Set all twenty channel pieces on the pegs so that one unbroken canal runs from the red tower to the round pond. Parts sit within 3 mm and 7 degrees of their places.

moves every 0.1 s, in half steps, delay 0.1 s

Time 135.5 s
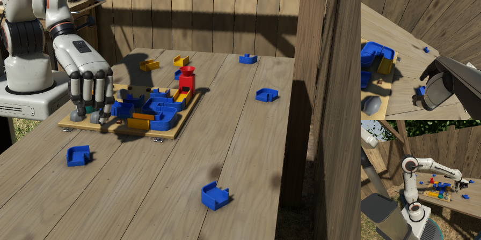C525 R439620503494600494576501436035t521528676i521606678m509562605r486557594l470555585e373511606

R467516406510486491500
R477526435506490492500
R489530473
R496518496
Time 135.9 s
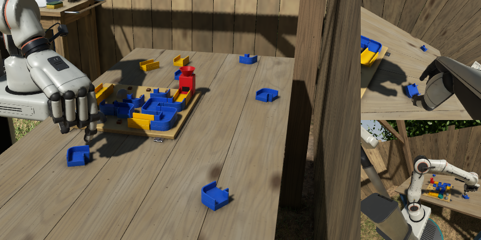C525 R434624488500600501581501442035t521528676i521606678m509562605r486557594l470555585e376514592

R500502502498500500500
R500498504
hold
hold
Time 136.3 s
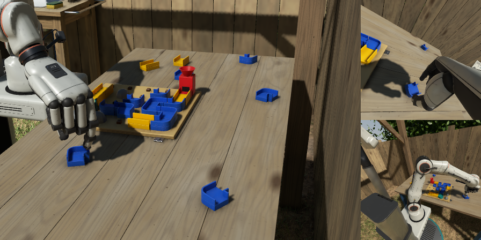C525 R434626487500600500581500442035t521528676i521606678m509562605r486557594l470555585e376515590

hold
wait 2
R502498504
hold
R500498502
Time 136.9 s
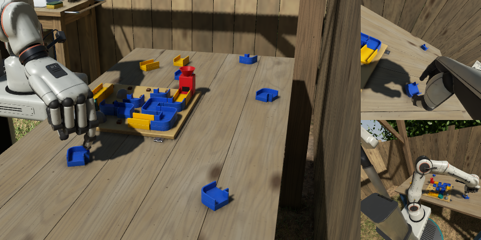C525 R434626488500600500581500442035t521528676i521606678m509562605r486557594l470555585e376515590

hold
hold
R500510504t500497500i500503500
R500522504
R500532504t500497500
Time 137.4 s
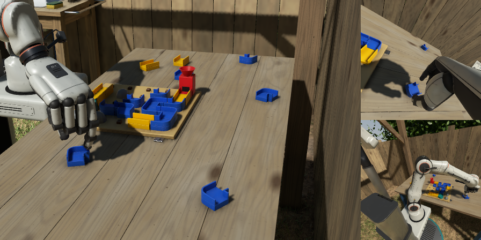C525 R434627488500600500581500442036t521527676i521607678m509562605r486557594l470555585e376515590

R500530502
R500524502
R500516502
hold
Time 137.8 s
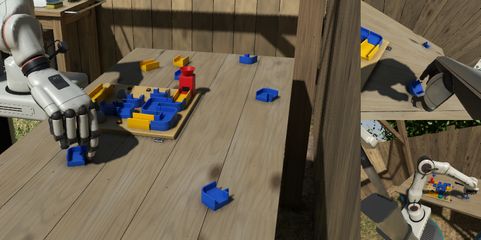C525 R434634488500600500581500442040t521524676i521609678m509562606r486557594l470555585e377516587

hold
hold
hold
R500500502t500504500i500496500
Rt500506500i500494500
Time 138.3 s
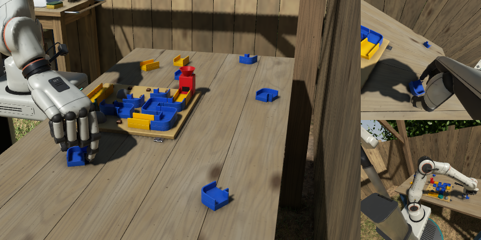C525 R434635488500600500581500442040t521524676i521609678m509562606r486557594l470555585e377516587

R500502502i500494500
Rt500505500i500494500
R498502502t500504500i500494500
R498498502t500499500i500493500
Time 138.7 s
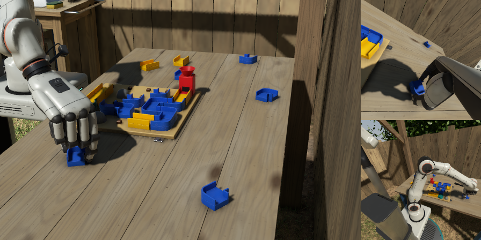C525 R434635488500600500581500442030t521530676i521602678m509562606r486557594l470555585e377516587

R500480502t501503500i501495499m500500499l500500499
R502458506500496500500t501509499i501491498m500500496r500501496l500501497
R511434529500476500500t501515497i501489497m500499495r500500496l501500496
R523426557500452500500m500500495r500500496l501501496
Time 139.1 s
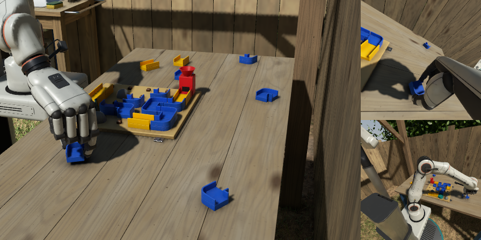C525 R434629489500600500583500445029t521531677i522599678m509562603r486558591l470556583e376515591

R536438586500434502500t500514497i501487497m500500495r500500496l501501496
R545464608502424502500m500500496r500500496l501501496
R548482619504420500500m500500496r500501496l500501497
R550492621504420500500m500500496r500501496l500501497
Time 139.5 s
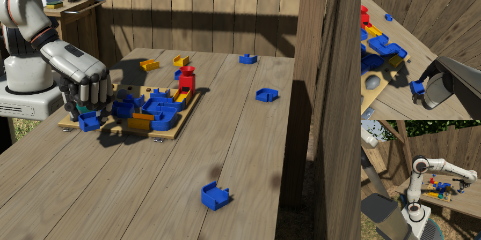C525 R441619506499600498599500485027t521532676i521599678m509561597r486557587l470557578e375513596

R548502619504422500500m500500496r499501496l500501497
R545510608506428500500m500500496r499501496l500501497
R528524572506452500500
R512532533506476500500m500502498r500502498l500501498
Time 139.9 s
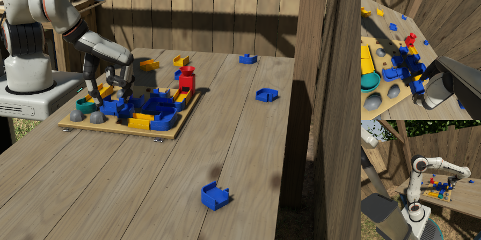C525 R453619532500600498589501546027t521532676i521599678m509562591r486558581l469559574e380513596

R503522512
hold
Rm500501499r499502499
hold
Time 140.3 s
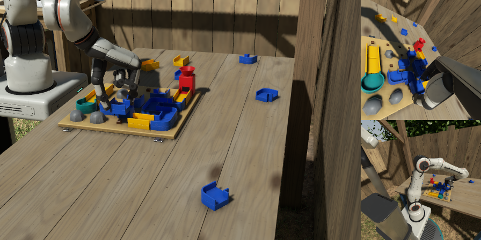C525 R454623535500600500586500551028t521532676i521599678m509563590r486560580l469559572e381514594

hold
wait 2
R500508502
R500518502
R500526502
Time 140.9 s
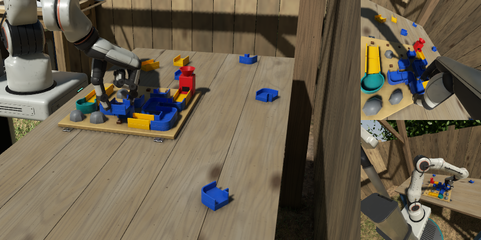C525 R454624535500600500586500551028t521532676i521599678m509564589r485561579l469559572e382514593

R502528504
R502526504
R502520502
R500516502
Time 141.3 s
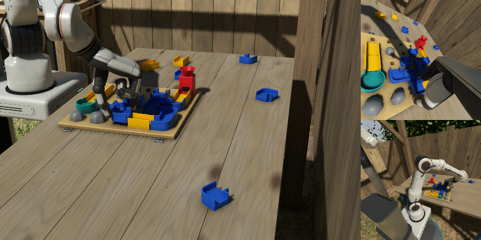C525 R454630535500600500586500551028t521532676i521599678m509564589r485561579l469559572e383515591

R500514502
hold
hold
R498502500t500510498i502490498
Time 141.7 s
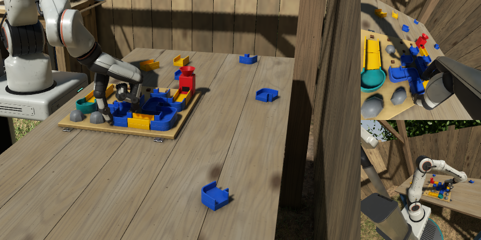C525 R454632535500600500586500551029t521532676i521599678m509564589r485561579l469559572e383516591

R498504500t500503500i501497500
R498502502t500499500i500501500
R498500502t500499500
Rt500498500i500501500
R500496500t500498500i500502500
R500478500t500494500i500507500m500499503r500499502l500499502
R502460496498502500500t500495500i500508500m500499508
R522448469494508498500t500497500i500505500m500499508r500497508l501497507
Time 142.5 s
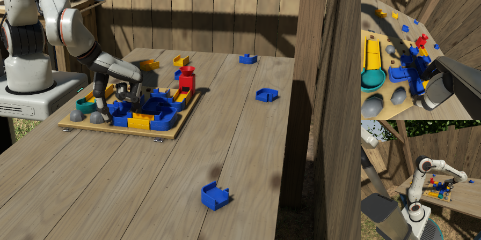C525 R454629535500600500586500551037t521526676i521606678m509563591r486560580l468559573e382515592

R543444436490514496500i500501500m500500509r500498505l501499504
R558454413488518493500m500499508r501496506l501498507
R563470405486520493500r500497505l501499506
R567480401484520493500m499499503l501499505
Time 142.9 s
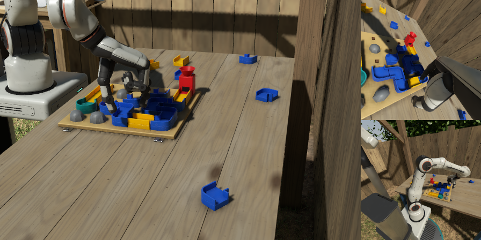C525 R463620523502600494590500543040t521525676i521609678m509562602r486557587l469556579e384516590

R567484401482520491500r500500502
R567488399480520491500m500500501r500501502
R567492399480520493500
R569496399482520493500r500501502
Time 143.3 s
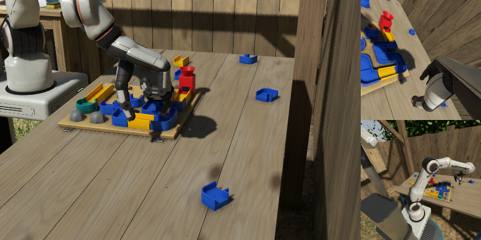C525 R477617500504598483596501529039t521525676i521609678m509561605r486556592l470555584e391522580

R569498399482520493500
R569502399480520495500r500501501
R569504401478520495500
R569508401478520495500
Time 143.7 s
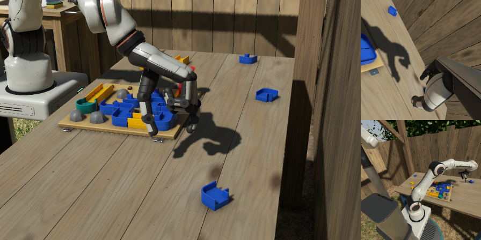C525 R494617474502596471599501512039t521525676i521609678m509562605r486557594l470555584e404537566

R567510403480520495500
R560516417482516497500
R547520434484512497500
R539520444486512497500
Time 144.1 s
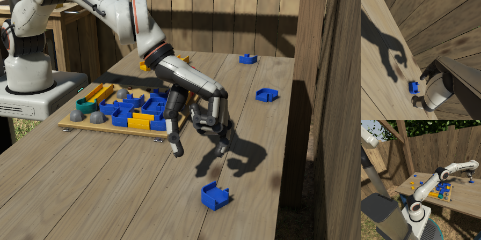C525 R506620456498592461600502499039t521525676i521609678m509562605r486557594l470555584e412552559

R528526459488508497500
R517534479492504498500
R506522492
hold
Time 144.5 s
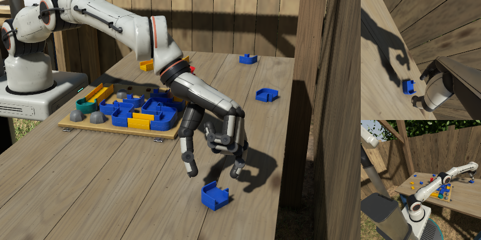C525 R512626446496590456600501492039t521525676i521609678m509562605r486557594l470555584e418566554

hold
hold
R498498502
hold
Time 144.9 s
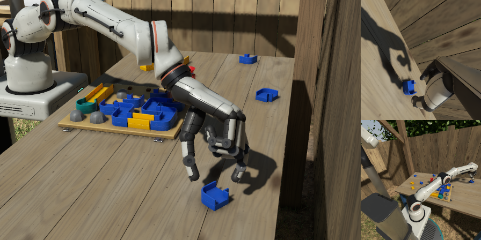C525 R513627446497589455600500493039t521525676i521609678m509562605r486557594l470555584e418565554

hold
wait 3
R498496504
hold
hold
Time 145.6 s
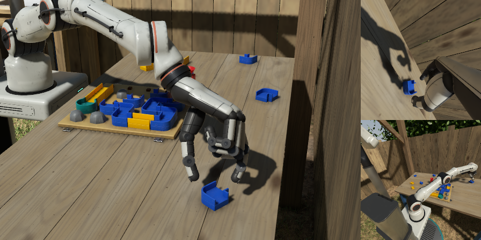C525 R512627446497589455600500493039t521525676i521609678m509562605r486557594l470555584e417564554

hold
R496508502
R494522504
R496530502
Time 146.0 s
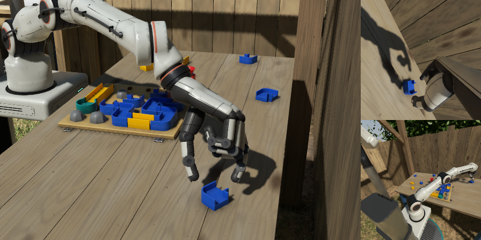C525 R512628446497589455600500493039t521525676i521609678m509562605r486557594l470555584e417564554

R498528502
R500522502
R500514504
hold
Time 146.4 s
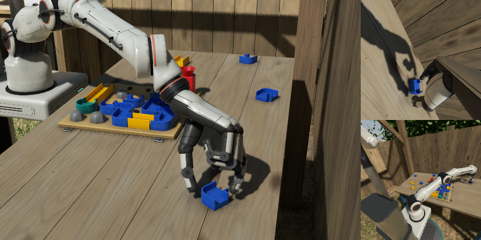C525 R512634446497589455600500493039t521525676i521609678m509562605r486557594l470555584e417565554

R498498502
hold
hold
Rt500503500i500497500
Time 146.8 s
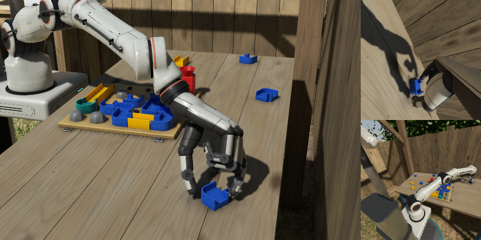C525 R512635446497589455600500493039t521525676i521609678m509562605r486557594l470555584e417565554

R500500502t500505500i500495500
Rt500505500i500495500
R498500502t500505500i500495500
R498500502t500504500i500495500
R498498502t500504500i500495500
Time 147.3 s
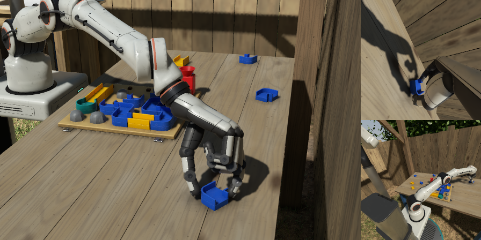C525 R512635446497589455600500493031t521530676i521603678m509562605r486557594l470555584e417565554

R498480504t501500500i501498500
R498458508500502500500t501505499i501494499m500500498r500500498l500500499
R487444525498506500500t501510498i501489498m500499495r500500496l501500496
R476442547500512500500t501512498i501488498r500500496l501501496
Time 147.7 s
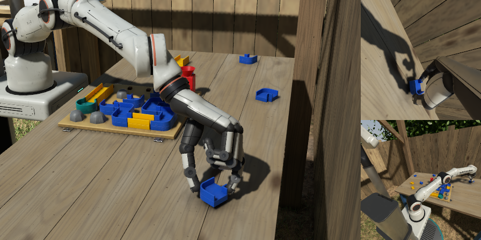C525 R512632446496589455600500492029t521531676i522601678m509562604r486557593l470556584e417563555

R467448562500514500500t501513498i501487497m500500495r500500496l501501496
R462464572500516500500m500500495r500500496l501501496
R458478582500518502500m500500496r500501496
R453484590502520502500m500500496r500501496l500501497
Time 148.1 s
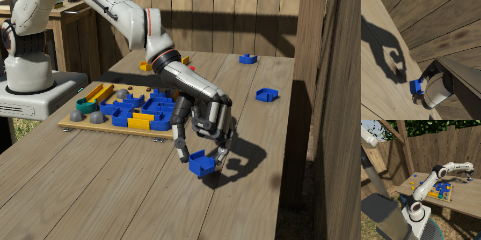C525 R504621461492589455598499480027t521532676i521600678m509561597r486557587l470557578e409537571

R449486600502522502500m500500496r499501496l500501497
R447486603502524502500m500500496r499501496l500501497
R447488603502524502500m500501497l500501497
R447490603502524504500m500502498r500502498
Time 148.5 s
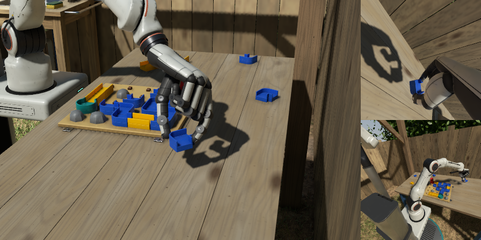C525 R493618482485589457593498464027t521532676i521599678m509561592r486558582l470558574e399522588

R447492603502524504500
R442494609502524502500m500502498r500502499l500501499
R438496613502526502500
R438496615502528504500t500513498r499502499
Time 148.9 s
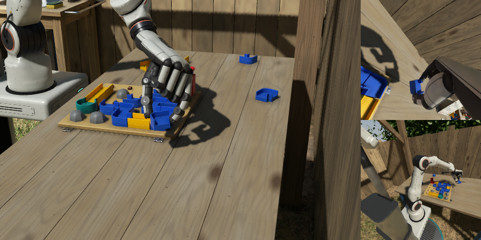C525 R482617503479589460587498451028t521532676i521599678m509563590r486560580l469559572e391515600

R438498615502528504500
R438498615502528504500
R440500613502526504500
R440502613504526504500
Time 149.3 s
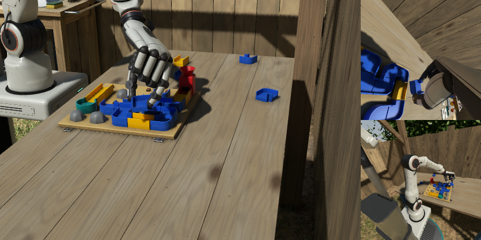C525 R468616528472589464576498435029t521532677i521599678m509564589r485561580l469560572e378510613

R438504611504528502500
R438506613504528502500
R440510611504528504500
R447516601504526504500
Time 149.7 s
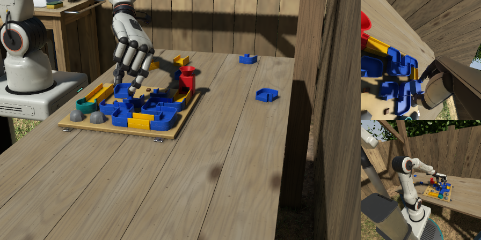C525 R453617557466589471560497420029t521532677i521599678m509564589r485561580l469560572e362509620

R465524566504518504500
R483528529
R494520510
R500508502504502502500
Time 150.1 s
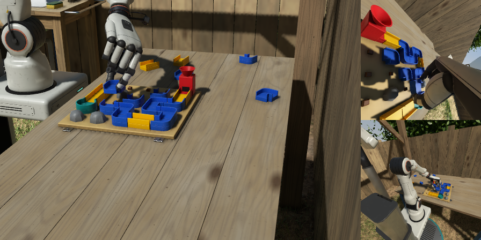C525 R446623569462589475552498414029t521532677i521599678m509564589r485561580l469560572e362509620

hold
hold
hold
hold
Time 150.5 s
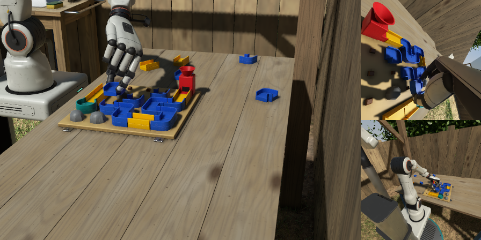C525 R446623569461589477551500414029t521532677i521599678m509564589r485561580l469560572e363509620

hold
R500500498
hold
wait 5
R500506498500504500500
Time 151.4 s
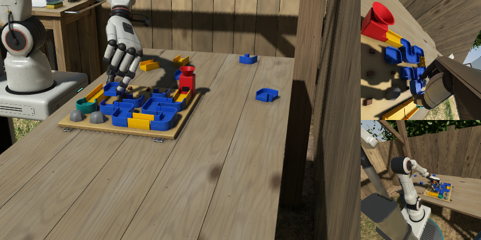C525 R447623569461589477551500414029t521532677i521599678m509564589r485561580l469560572e363509620

R500514496500506500500
R500522496
R500528496
R500528498
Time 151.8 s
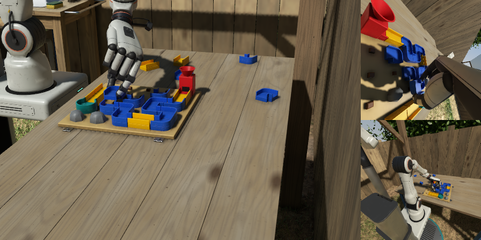C525 R447627568460589478549500413029t521532677i521599678m509564589r485561580l469560572e366509619

R500522498
R500516498
R500514500
hold
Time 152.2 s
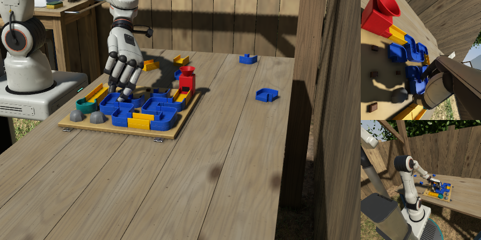C525 R447632568460589478549500413028t521532677i521600678m509564589r485561580l469560572e371509619

hold
hold
Rt501510498i501491499
Rt500503500i500497500
Rt500499500i500501500
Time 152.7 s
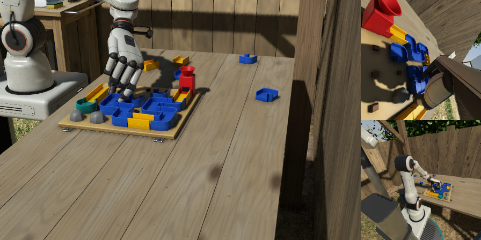C525 R447632568460589478549500413029t520533676i521600678m509564589r485561580l469560572e371509619

Rt500498500
Rt500498500i500501500
Rt500498500i500502500
Rt500497500i500503500
Ri500503500
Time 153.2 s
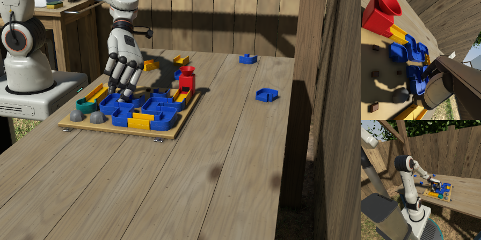C525 R447632568460589478549500413032t520530677i521603678m509564589r485561580l469560572e371509619

Rm500499505r500498503l501498503
Rt501499500m500498510r501496505l500499505
R500496498m500498510r501496506l501496505
R500480498m500500508r501499508l500498506
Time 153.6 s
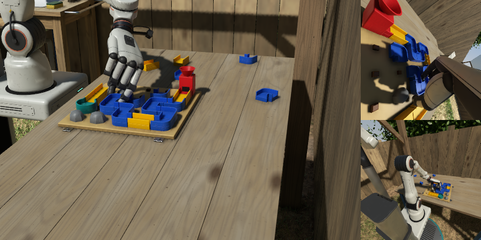C525 R447632568460589478549500413035t521527677i521605678m509562598r486557585l469557577e371509619

R500462508m500500506r500500506l500500504
R506454546504498494500r499501505l500501504
R514458589507496488500m500500503r499500503
R516468613509494486500r500500503l501500502
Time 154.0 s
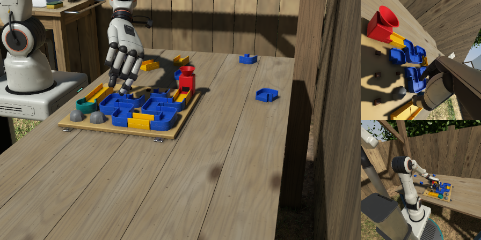C525 R448624575464591479550499413035t521527677i521606678m509562604r486558592l469557582e365509619

R518480621511492487500l501499501
R520488621513492487500l501499501
R520492625515494487500l501499501
R520494625515494487500
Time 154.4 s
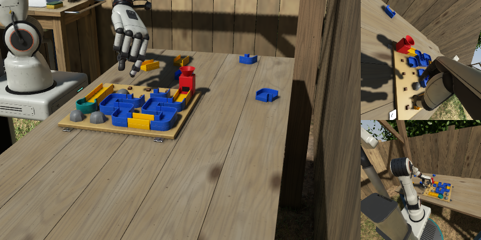C525 R454620605477596483555498416035t521527677i521606678m509562605r486557594l470556584e358510617

R520496625515494487500l500500501
R520498623515494487500
R518502623515494489500
R520504623515492489500
